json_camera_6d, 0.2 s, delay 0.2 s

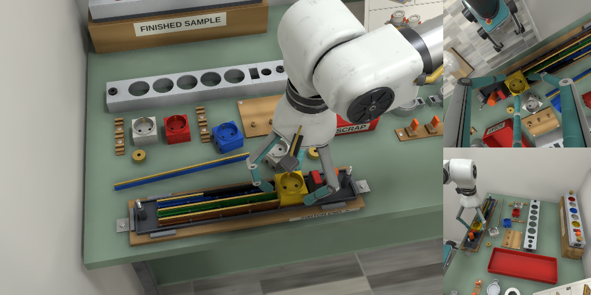R 112 58 692, 2 59 80, -64 -61 47, 59, tips 0 -36 199, 30 18 199, -31 18 200. Camera 645, -2 -59 -80
{"arm": {"position": [0.112, 0.058, 0.692], "rotation": [-0.771, 0.521, -0.367, -0.637, -0.613, 0.467], "gripper": 0.059, "thumb": [0.000, -0.036, 0.199], "index": [0.030, 0.018, 0.199], "middle": [-0.031, 0.018, 0.200]}}

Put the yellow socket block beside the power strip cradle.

{"arm": {"position": [0.112, 0.060, 0.694], "rotation": [-0.767, 0.523, -0.371, -0.641, -0.610, 0.465], "gripper": 0.058, "thumb": [0.000, -0.035, 0.200], "index": [0.031, 0.018, 0.199], "middle": [-0.030, 0.017, 0.200]}}
